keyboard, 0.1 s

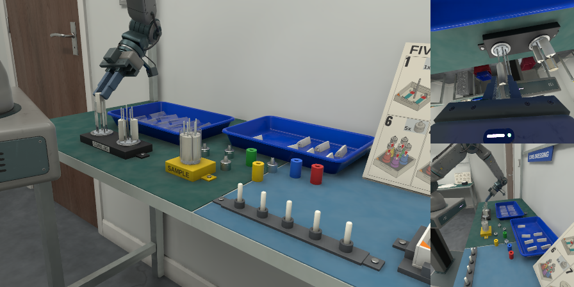R -282 183 935, -41 69 -59, 76 -11 -65, 23. Base. Camera 304, 1 31 95, 100 -2 0

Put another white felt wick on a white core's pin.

> r4
